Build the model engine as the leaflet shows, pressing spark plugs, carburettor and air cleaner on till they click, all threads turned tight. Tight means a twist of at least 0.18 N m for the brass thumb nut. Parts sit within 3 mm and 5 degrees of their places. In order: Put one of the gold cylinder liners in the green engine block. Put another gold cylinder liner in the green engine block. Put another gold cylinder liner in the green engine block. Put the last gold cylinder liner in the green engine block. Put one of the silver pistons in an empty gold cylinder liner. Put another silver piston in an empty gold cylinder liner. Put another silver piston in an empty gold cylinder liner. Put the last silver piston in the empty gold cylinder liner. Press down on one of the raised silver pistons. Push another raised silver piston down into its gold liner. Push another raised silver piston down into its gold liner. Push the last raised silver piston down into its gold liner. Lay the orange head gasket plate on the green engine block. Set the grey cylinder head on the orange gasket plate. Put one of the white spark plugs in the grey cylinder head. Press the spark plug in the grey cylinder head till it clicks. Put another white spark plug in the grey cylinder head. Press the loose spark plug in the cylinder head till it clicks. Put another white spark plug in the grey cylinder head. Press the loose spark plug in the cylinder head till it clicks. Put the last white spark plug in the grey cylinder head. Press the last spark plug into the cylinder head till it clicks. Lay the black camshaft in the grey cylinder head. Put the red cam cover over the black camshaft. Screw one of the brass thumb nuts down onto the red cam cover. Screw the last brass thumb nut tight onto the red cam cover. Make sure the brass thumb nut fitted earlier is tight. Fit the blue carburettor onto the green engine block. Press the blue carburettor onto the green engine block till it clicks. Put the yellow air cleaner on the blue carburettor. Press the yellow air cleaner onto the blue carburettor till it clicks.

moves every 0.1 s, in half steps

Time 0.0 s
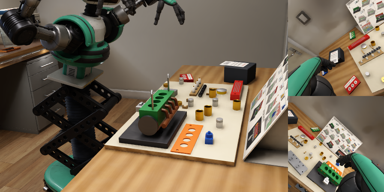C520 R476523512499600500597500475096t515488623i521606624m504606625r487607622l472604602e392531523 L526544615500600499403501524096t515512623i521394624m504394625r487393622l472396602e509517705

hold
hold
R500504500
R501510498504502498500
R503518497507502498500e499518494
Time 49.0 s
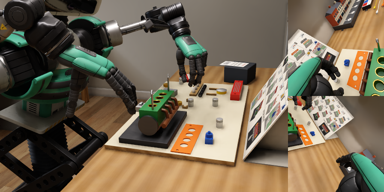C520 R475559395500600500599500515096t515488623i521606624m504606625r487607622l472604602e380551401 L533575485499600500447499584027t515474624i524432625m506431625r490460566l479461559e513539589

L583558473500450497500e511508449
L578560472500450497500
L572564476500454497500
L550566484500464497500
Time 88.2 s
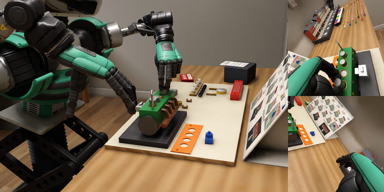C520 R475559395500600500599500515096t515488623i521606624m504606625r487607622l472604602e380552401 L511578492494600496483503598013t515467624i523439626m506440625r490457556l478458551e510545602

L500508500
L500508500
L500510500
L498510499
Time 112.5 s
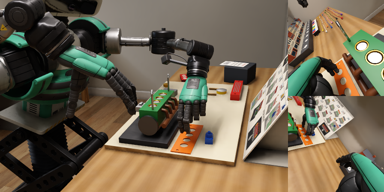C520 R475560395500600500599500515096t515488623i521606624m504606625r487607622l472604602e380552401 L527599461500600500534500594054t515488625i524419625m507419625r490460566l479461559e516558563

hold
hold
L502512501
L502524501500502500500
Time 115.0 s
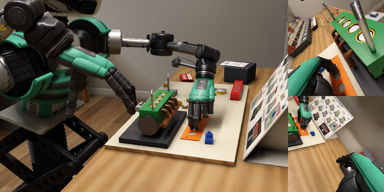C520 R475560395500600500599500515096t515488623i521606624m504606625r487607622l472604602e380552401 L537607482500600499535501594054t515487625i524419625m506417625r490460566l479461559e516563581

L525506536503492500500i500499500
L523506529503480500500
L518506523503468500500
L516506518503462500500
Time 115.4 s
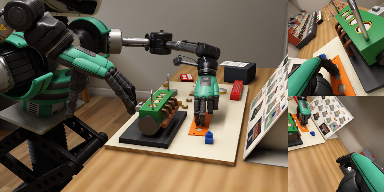C520 R475559395500600500599500515096t515488623i521606624m504606625r487607622l472604602e380552401 L541607488501600499524501597053t515487625i524419625m507418625r490460566l479461559e515563587

L517506517502462501500
L518506515502462501500
L518506515503462500500m499502500
L520506517503462500500
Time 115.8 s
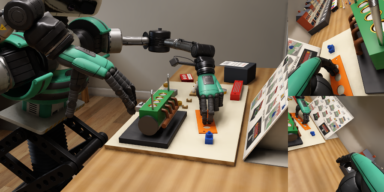C520 R475559395500600500599500515096t515488623i521606624m504606625r487607622l472604602e380552401 L545607491501600499493501600053t515487625i524419625m507419625r490460566l479461559e514562593

L520506517503462500500
L517506517502462501500i501499500
L517506517502462501500m499501500
L517506517502460501500t500500499
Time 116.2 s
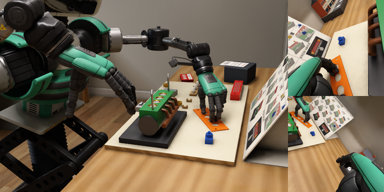C520 R475559395500600500599500515096t515488623i521606624m504606625r487607622l472604602e380552401 L549607494501600499465501594053t515488625i524419625m506420625r490460566l479461559e513561597

L517506517503460500500
L517506517503462500500
L516506518502462501500m500500501
L516506518502462501500i499499500
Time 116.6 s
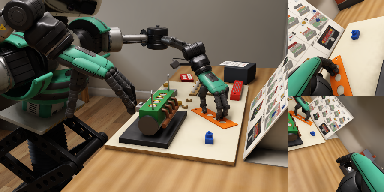C520 R475559395500600500599500515096t515488623i521606624m504606625r487607622l472604602e380552401 L553607498501600499440501580054t515488624i524419625m506419625r490460566l479461559e512560599

L516506518502462501500
L514506517503466503500
L511506512503474503500i500501500m499500501
L505506507503484500500t501499501
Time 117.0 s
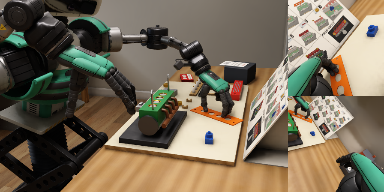C520 R475559395500600500599500515096t515488623i521606624m504606625r487607622l472604602e380552401 L556607500501600499424501565054t515488624i523418625m507420625r490460566l479461559e512560599

Lt500500501m499499501
hold
Lm500499500
L500498500500500500500
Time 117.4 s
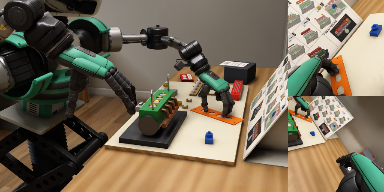C520 R475559395500600500599500515096t515488623i521606624m504606625r487607622l472604602e380552401 L556606501501600500421501562053t515487625i524419625m506419626r490460566l479461559e512560599

L502490501m500498500
L502480501499500502500m500499500
L500472500
L498470499
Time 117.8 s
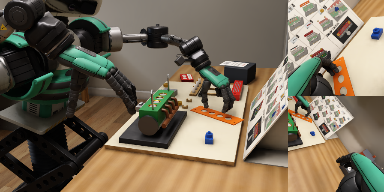C520 R475559395500600500599500515096t515488623i521606624m504606625r487607622l472604602e380552401 L556602501500600499421501562054t515488625i524419625m506418626r490460566l479461559e512559599

L500480500
hold
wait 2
Lt500501500i500499501m500501499
Lt500506500i498492501m500512495
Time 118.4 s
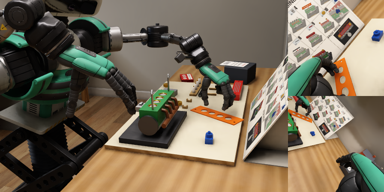C520 R475559395500600500599500515096t515488623i521606624m504606625r487607622l472604602e380552401 L556600501500600499422501562054t515488625i524419625m506418625r490460566l479461559e512558599

Lt500514501i495484501m499530479
Lt500521499i494479498m500535462
Lt501519498i494483497m501525457
Li496491497m501510470
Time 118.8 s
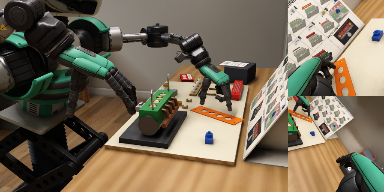C520 R475560395500600500599500515096t515488623i521606624m504606625r487607622l472604602e380552401 L556601501500600499422501562066t515507624i518397625m506455589r490460566l479461559e512558599

Lm501501487
Lm500500495
Lt500501500
L500500500500508500500t499491501i499511502
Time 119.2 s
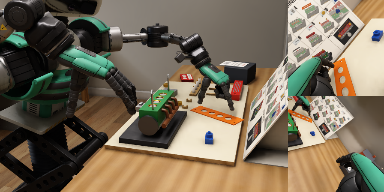C520 R475560395500600500599500515096t515488623i521606624m504606625r487607622l472604602e380552401 L556601501500600499422501562072t516512623i516394623m506456575r490460566l479461559e512558599

L500500500500522500500t499485501i499517499
L500500500501540498500t500487501i500517495
L500502500500554500500t500490501i500508497
L500502503500560500500i500503495
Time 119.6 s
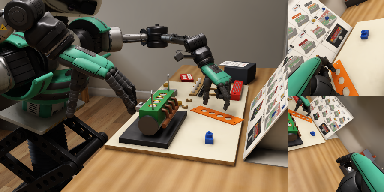C520 R475559395500600500599500515096t515488623i521606624m504606625r487607622l472604602e380552401 L556601501500600500442500581047t515497626i515413621m506456574r490460566l479461559e512559600

L502502501500562500500t500499498
L502502501500564500500t500498496e504506485
L502504501500566500500t500498496
L502504501500564500500t500496495i500501500
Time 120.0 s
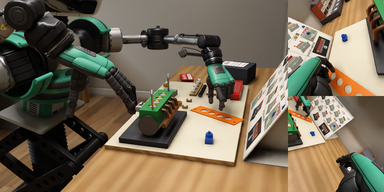C520 R475559395500600500599500515096t515488623i521606624m504606625r487607622l472604602e380552401 L556601501500600500486500599044t515494622i515414618m506456574r490460566l479461559e512561597

L502504501500564500500t500497501i500505500m500500499r500500499l500499500
L501502498500564500500t500501500i500500501m500501500r499500500l500500501
L500502500500564500500t500501497i500499500
L500502500501564498500t499500496
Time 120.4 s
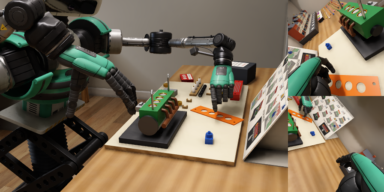C520 R475560395500600500599500515096t515488623i521606624m504606625r487607622l472604602e380552401 L556602501500600500534500594042t515493621i515415619m506457574r490460566l479461560e515563586

L502502501501564498500t500500497e511490431
L503500500500560500500t500499498m500499500r501500500
L503502500500550500500
L500502500501536498500
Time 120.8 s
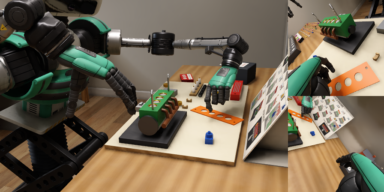C520 R475560395500600500599500515096t515488623i521606624m504606625r487607622l472604602e380552401 L557603501500600500571500571041t515492617i515414618m506456574r490460566l479461560e516562572

hold
L499498502500504500500
hold
L500500500
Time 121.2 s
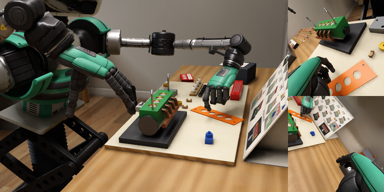C520 R475559395500600500599500515096t515488623i521606624m504606625r487607622l472604602e380552401 L556603501500600500576500565041t515491617i515414618m506456574r490460566l479461560e516561569

L500504500
L498512499501500498500
L498520499
L500524500501502498500
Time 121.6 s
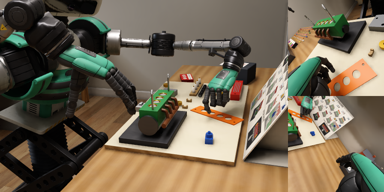C520 R475560395500600500599500515096t515488623i521606624m504606625r487607622l472604602e380552401 L556605501501600500576499565041t515491617i515414618m506456574r490460566l479461560e516562569

L500524500
L500518500
L500512500
hold
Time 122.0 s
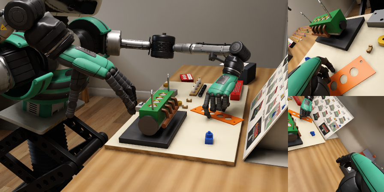C520 R475559395500600500599500515096t515488623i521606624m504606625r487607622l472604602e380552401 L556609501501600500577499564041t515491617i515415618m506456574r490460566l479461560e516564568

hold
Li500500501
hold
L499506502t500496494i500505493
L499512502t500495492
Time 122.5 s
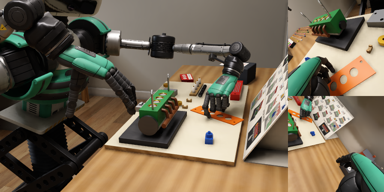C520 R475560395500600500599500515096t515488623i521606624m504606625r487607622l472604602e380552401 L556610501501600500577499564037t515489614i515418615m506456574r490460566l479461560e516564569

L502514501i500505493
L502508501t501495494i501504495
Lt501496497i501505497
L500502500t501495498i501505498
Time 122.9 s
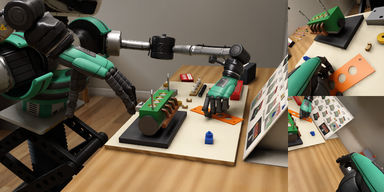C520 R475560395500600500599500515096t515488623i521606624m504606625r487607622l472604602e380552401 L556612501501600500577499564031t516485608i516421608m506456574r490460566l479461560e516565568

Lt500497500i501504500m500500499l500499499
Lt499495500i500506500m500500497r500500498l500499498
L500496500t499494499r500500497l501500497
L500484500m500500497l501500497
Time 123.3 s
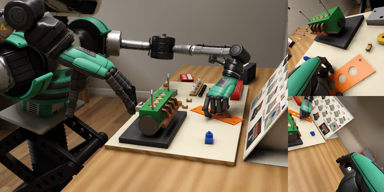C520 R475560395500600500599500515096t515488623i521606624m504606625r487607622l472604602e380552401 L556611501501600501577499564031t516485608i516421609m506456572r491460564l479461558e516565568

L500462500t500493498i501507498m500500497r500500497
L500432500e504464501
L499418502502494501500t500492499i501508498m500500497r500500497l500500498
L497420500502484501500t500491498i501509497m500500497
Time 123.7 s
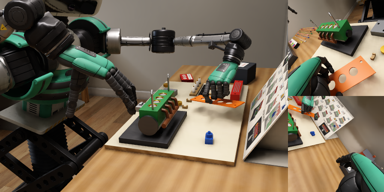C520 R475559395500600500599500515096t515488623i521606624m504606625r487607622l472604602e380552401 L556599501501600501575499566031t516485608i516421609m506456569r491460562l479461556e517559569

L497430497500472500500
L495440496500462500500t500490498i501510497m500500497r499499498l500499498
L490446497500458503500t501489498i502511497
L485448496499456502500e497482550
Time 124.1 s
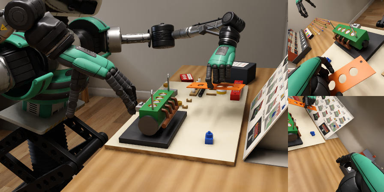C520 R475560395500600500599500515096t515488623i521606624m504606625r487607622l472604602e380552401 L555584500500600502553499585031t516485608i516421609m506456565r490460559l479460553e517555576

L481452492500456500500t501488497i502512496m500499498r500499498l500499498
L475454489499456502500
L469458487499456502500
L465462486500456503500t500488497m500500499r500499499l500499499
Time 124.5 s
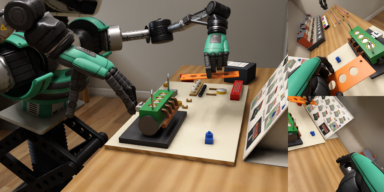C520 R475560395500600500599500515096t515488623i521606624m504606625r487607622l472604602e380552401 L550575498499600501525499597032t517485608i516421609m506455563r490459557l478459552e516551586

L462468484500456503500
L459472481499456502500
L456476481499458502500t499488497r500499499e491476526
L453480482499458502500
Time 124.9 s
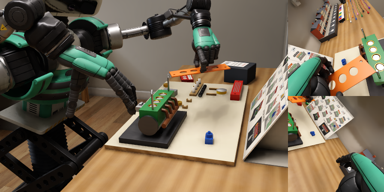C520 R475560395500600500599500515096t515488623i521606624m504606625r487607622l472604602e380552401 L540568494498600500489499599031t516485608i516421609m506455563r490458556l478458551e514547592

L453482482499456502500
L451484480499456502500
L453482479500456503500
L453484479500456503500
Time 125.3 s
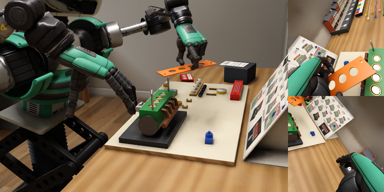C520 R475560395500600500599500515096t515488623i521606624m504606625r487607622l472604602e380552401 L529565489497600499457500590031t516485608i516421609m506455563r490457556l478458551e513542593

L453484482500456500500
L453484482500456500500e496458473
L453482482500456500500
L451482480499456502500
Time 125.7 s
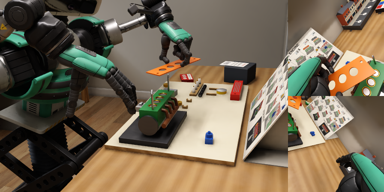C520 R475559395500600500599500515096t515488623i521606624m504606625r487607622l472604602e380551401 L519561485498600497430500571031t516485608i516421609m506455563r490457556l478458551e512534588

L453490479499456502500
L453496479500456500500
L456510481500456500500
L463528485500460500500e493476450
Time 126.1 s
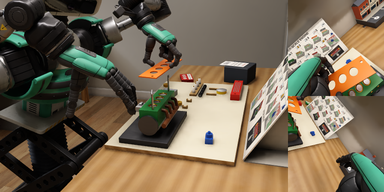C520 R475560395500600500599500515096t515488623i521606624m504606625r487607622l472604602e380551401 L509562481499600496410501544031t516485608i516421609m506455563r490457556l478458551e511527577

L474538491499468502500
L487540497
L496528499
L499514502502500501500
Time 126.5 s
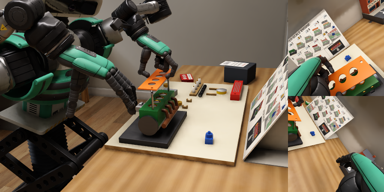C520 R475559395500600500599500515096t515488623i521606624m504606625r487607622l472604602e380552401 L507570480498600495406500535031t516485608i516421609m506455563r490457556l478458551e511527572

hold
hold
hold
L499504502494500501500
L498508506489498501500
